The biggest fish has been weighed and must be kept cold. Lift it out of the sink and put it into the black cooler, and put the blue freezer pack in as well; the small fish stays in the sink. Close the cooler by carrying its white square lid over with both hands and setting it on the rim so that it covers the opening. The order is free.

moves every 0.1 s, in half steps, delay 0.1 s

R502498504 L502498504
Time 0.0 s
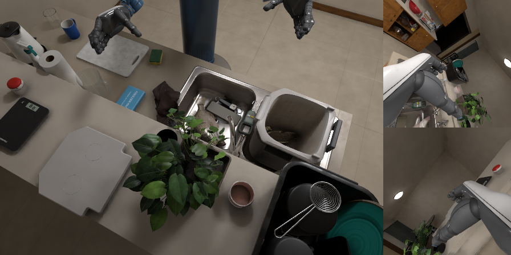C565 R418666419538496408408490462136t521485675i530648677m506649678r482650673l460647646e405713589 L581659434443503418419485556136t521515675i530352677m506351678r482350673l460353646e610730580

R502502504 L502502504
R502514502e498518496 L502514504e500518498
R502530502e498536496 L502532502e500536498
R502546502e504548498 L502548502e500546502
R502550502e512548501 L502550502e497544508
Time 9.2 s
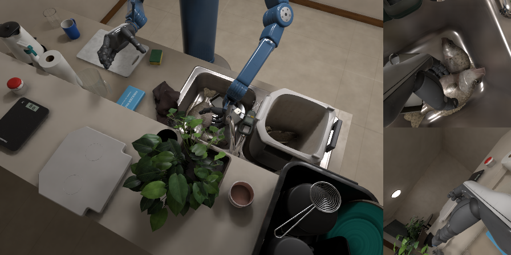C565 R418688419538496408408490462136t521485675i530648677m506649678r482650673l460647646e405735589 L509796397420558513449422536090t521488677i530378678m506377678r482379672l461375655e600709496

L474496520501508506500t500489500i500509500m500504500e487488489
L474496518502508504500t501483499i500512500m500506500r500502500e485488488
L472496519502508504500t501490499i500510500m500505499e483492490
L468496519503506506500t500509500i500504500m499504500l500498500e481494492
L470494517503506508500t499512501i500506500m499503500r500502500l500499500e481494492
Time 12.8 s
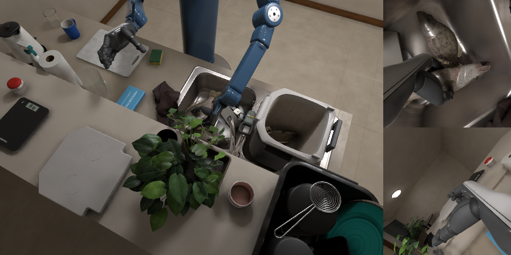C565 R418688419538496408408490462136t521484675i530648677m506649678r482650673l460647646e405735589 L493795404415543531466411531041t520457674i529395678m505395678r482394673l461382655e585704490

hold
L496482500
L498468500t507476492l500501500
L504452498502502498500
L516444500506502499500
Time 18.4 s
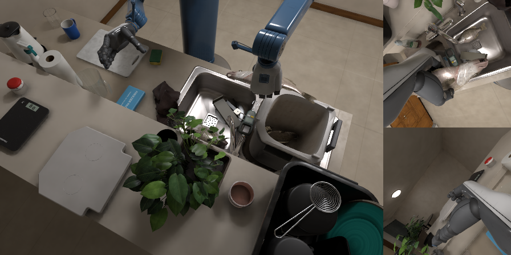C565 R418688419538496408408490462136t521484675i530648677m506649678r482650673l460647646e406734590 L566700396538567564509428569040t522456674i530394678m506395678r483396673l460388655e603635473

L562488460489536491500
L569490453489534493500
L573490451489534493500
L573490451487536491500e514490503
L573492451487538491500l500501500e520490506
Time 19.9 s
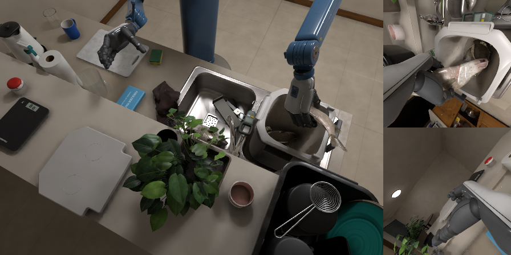C565 R418688419538496408408490462136t521484675i530648677m506649678r482650673l460647646e405735590 L613712360578561485556444561040t523456674i530394678m507396678r483397673l461391655e629637482

L504572502481516504500e536546520
L503570506485512505500e526546517
L503568508489508507500e519546514
L501568510491506507500t501475492i500522496m499512498r501505499l500502500e511546509
L503566512493506507500t501482494i500519496m499509499e513544513
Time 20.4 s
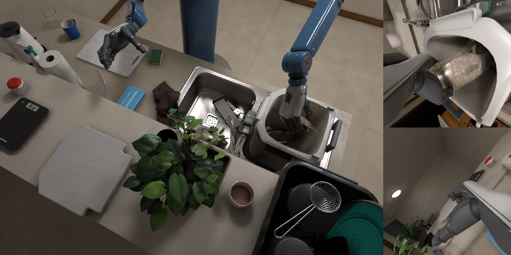C565 R418688419538496408408490462136t521484675i530648677m506649678r482650673l460647646e405734590 L614731359574560469564454561016t523442670i529405676m507405675r482399673l461392655e639648487

L501562512495506506500t501492498i500512497m500507500r501504499e507542511
L503564510495504506500t500496500i500507499m500507500r500503500l500502500e501540506
L505560509t500496500i500507499m500506500
L502498502500500500500t499524510i500487504m500495503r499500501l500502500
Lt502522511m500497503r500503501l500505500
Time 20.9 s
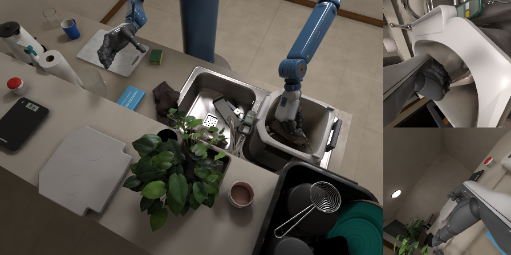C565 R418688420538496408408490462136t521484675i530648677m506649678r482650673l460647646e405735589 L612744360570561464568458561000t519429666i529419674m506416675r483405672l461395655e641657489

R504498500 Lt501516507m500501502r500504500
L503506506t500500501r500505500l500505500
Lt500496500m500505500r500505500l500505500
R499496506 L497494506m500505500r500505500l500505500
Lt500497500m500505500r500505500l500505500
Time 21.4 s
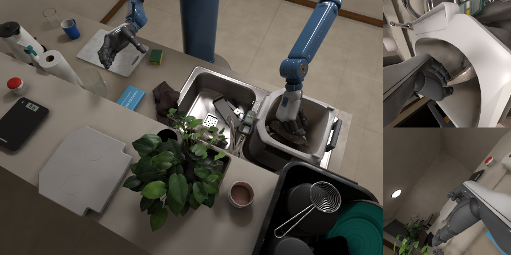C565 R418688419538496408408490462136t521484675i530648677m506649678r482650673l460647646e405735589 L613742359571561464567457561016t521448676i529404678m506417678r482411673l461403655e641656489

Lt500497500m500505500r500505500l500505500
L504498502m500505500r500505500l500505500
Lt500497500m500505500r500505500l500505500
Lt500497500m500504500r500505500l500505500
Lt500497500r500505500l500505500
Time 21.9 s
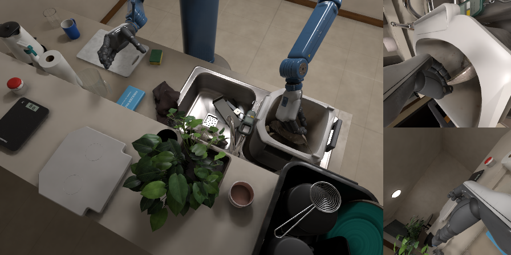C565 R418688419538496408408490462136t521484675i530648677m506649678r482650673l460647646e405735589 L613742359571561465567457561008t522444676i529404678m506425678r482419673l461411655e641656489

Lr500502500l500505500
Lt501488495i500508498m500504498r500498500l500504500
Lt503476489i500515496m500507496
Lt503471486i500518495m500508495
Lt502479490
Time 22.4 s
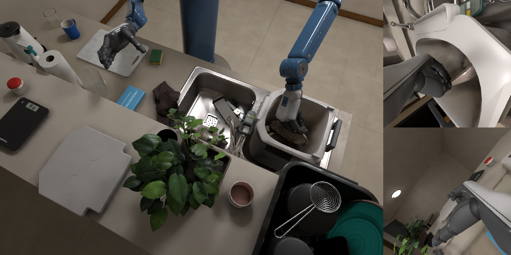C565 R418688419538496408408490462136t521484675i530648677m506649678r482650673l460647646e405735589 L613742359571561465567457561000t524430672i530410677m506429676r482420673l461417655e641656489

L502498504t501483492
Lt502484492i499515495m501505498r500501500
Li499516495l500501500
L507498507502502504500t502483492
L511496509501506510500m501505498r500501500
L517494512503510514500
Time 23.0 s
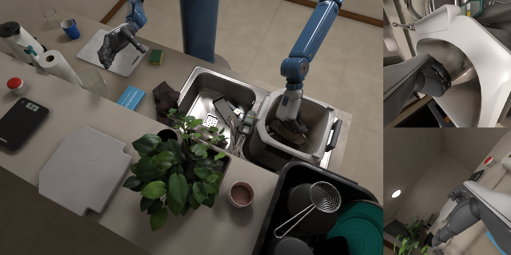C565 R418688419538496408408490462136t521484675i530648677m506649678r482650673l460647646e405735589 L613741360569563464569459560000t523428671i530410677m506431676r482421673l461418655e642656490

L517494514503510514500m500506497
L517494514503510514500
L517496512503512514500i499509497r500501500l500501500
L519496510502512516500t502488494i499510497m501505498
L517494510502510516500t498520508i500494502m500496503
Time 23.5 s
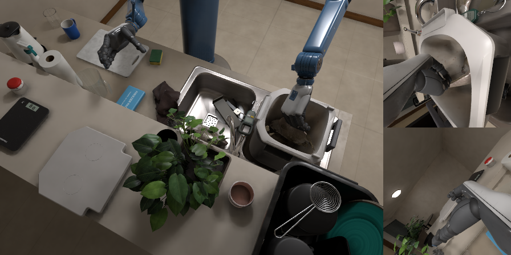C565 R418688419538496408408490462136t521484675i530648677m506649678r482650673l460647646e405735589 L616741362556572459579467552000t523422669i530414676m506433675r482422673l461419655e650656496

L517496510502510516500t499508503i499501500m500499501r500501500l500501500
L515500510502510516500t500494497i499507498m500503499
L511506507505508515500t501479489i499515495m501506496r500501500l500501500
L508512505505508515500t501482491m501505497e498516502
L504520504505508515500m500505497
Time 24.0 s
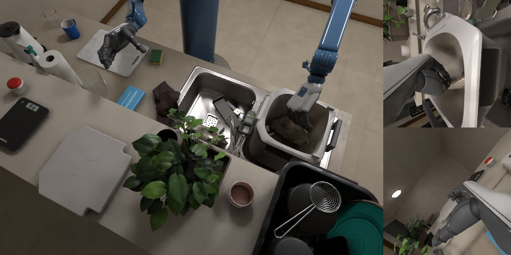C565 R418688420538496408408490462136t521484675i530648677m506649678r482650673l460647646e405735589 L618741364542580457587478544000t524423669i529415676m506433675r482423673l461420655e656658501

L504526504505508515500
L502536504505506513500
L502544502505506513500
L496552498505504509500
L490558497508504505500
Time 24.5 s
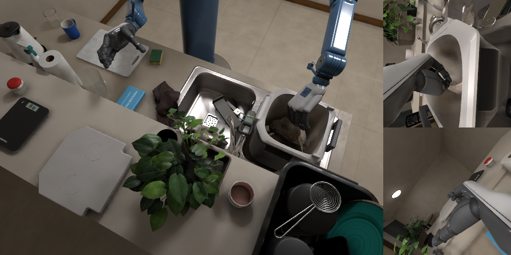C565 R418688420538496408408490462136t521485675i530648677m506649678r482650673l460647646e405735589 L615743363529585455592489537000t521422669i529414676m505433675r482424673l461421655e655663501

L484564496508502503500
L482568498508500501500
R502498500 L482572500508500499500
L481576504
L481578508510502497500
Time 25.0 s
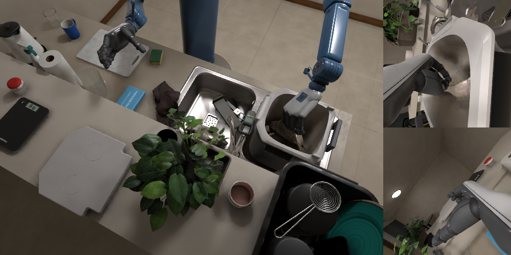C565 R418688420538496408408490462136t521484675i530648677m506649678r482650673l460647646e405735589 L609746359526586457592491537000t519420668i530413677m504432676r482424673l461421655e649667497

R506498499 L478584504e456530481
R505500494 L512502501500500500500
R503500494 L508502499500500500500
hold
R503492510 Lt504490495i499514496
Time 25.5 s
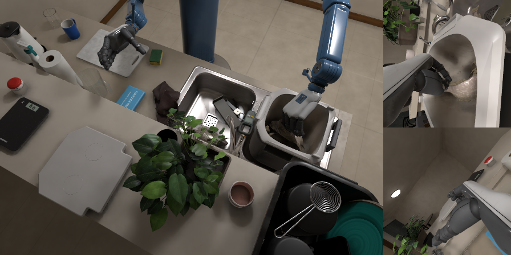C565 R419689419538496408408490462136t521484675i530648677m506649678r482650673l460647646e405735588 L607745357525587457592492537000t521421668i530413677m505433675r482424673l461421655e648667496

Lt503491496i499513496m501504498
L501508508t502496498i500510497m501503499
L502506504t501501499i500506498m501502499
L502504502t501506501i500503499m500501500
Lt499510503i500500501m500499501
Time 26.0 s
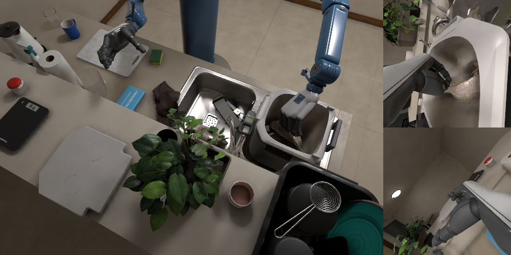C565 R418689420538496408408490462136t521484675i530648677m506649678r482650673l460647646e405735590 L606745357525587457593492537000t522423668i530413677m506433676r482424673l461421655e646667496

L502500504t498515505i500497502m500497502
L502498504t498516505i500496502
Lt498514505i500498500
Lt498510504
Lt498506503i500502499m500497501
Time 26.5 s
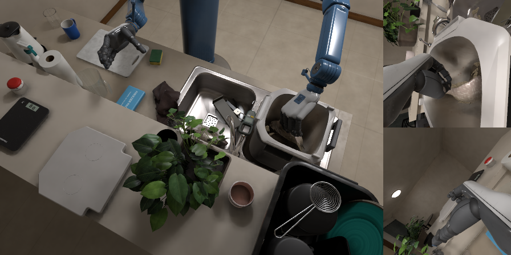C565 R418689419538496408408490462136t521484675i530648677m506649678r482650673l460647646e406735590 L606745357525587457592491537000t523431670i530410678m506434676r482424673l461421655e646666495

Lt499505503
Lt499504503i500503499
Lt499503502m500498500
Lt499504502i499502499
Lt498511504i499498500m500497501
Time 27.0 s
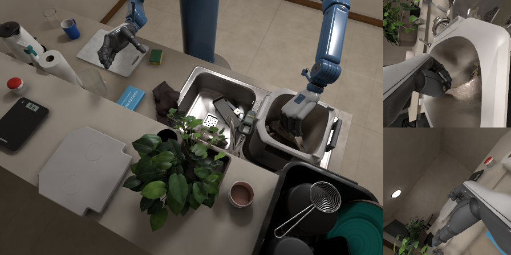C565 R418689419538496408408490462136t521484675i530648677m506649678r482650673l460647646e406735590 L606745357525587457592491537000t523429671i530412677m506433676r482424673l461421655e646666495

R500498502500500502500 L500498504
R500502502501498510500 L501482508500502500500t498515505i500500501m499492502r500497500l500497500
R500506502502496518500 L505462513498502498500t498518504i500505500m499491501r500495500l500495500
R500508504505494527500 L508444517498504498500t498519503i500504500m499486501r500491500l500491500e520470506
R498510504505494533500 L506432521498506498500t500508501i500505500m500491500r500496500l500496500
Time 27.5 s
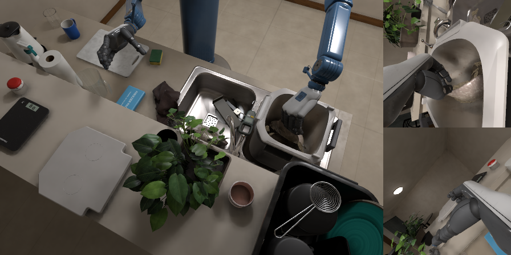C565 R418690419540500408410482460136t521484675i530648677m506649678r482650673l460647646e403733590 L607740358526586456593491536005t521445675i530414678m505424678r482420673l461417655e649665496

R498512504505492535500 L508426523498506498500t500506501i500500501m500492501r500495500l500495500
R498514502507492535500e440456500 L507428527498506498500i500498500m500495500
R500512502506494537500t500501500i500499500m500499500r500499500l500499500e434450495 L509428531498508498500t500504501i500496500m501495500r500495500l500495500
R500512502506494537500e440452494 L508432539496510498500t500501501i500498500m501498500r500498500l500499500
R500512502506492537500e444452492 L509444551496512500500t500504500i500496500m500496500r500496500l500496500
